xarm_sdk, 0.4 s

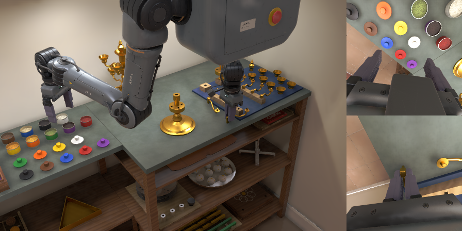R 213 -208 29, -1 1 -100, 99 -14 -1, 11. L 460 400 170, 0 0 -100, 57 -82 0, 94. Base. Camera -722 682 898, 70 -45 -56, -56 -82 -3
right.set_servo_cartesian([212.9, -207.7, 29.3, -179.6, -0.6, 81.7])
right.set_gripper_position(102)
left.set_servo_cartesian([459.6, 400.2, 169.5, 179.7, 0.1, 34.8])
left.set_gripper_position(850)
base.move(0.0, 0.0, 0.0)

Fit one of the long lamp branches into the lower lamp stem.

right.set_servo_cartesian([217.0, -203.3, 55.3, -179.6, -0.6, 81.7])
right.set_gripper_position(0)
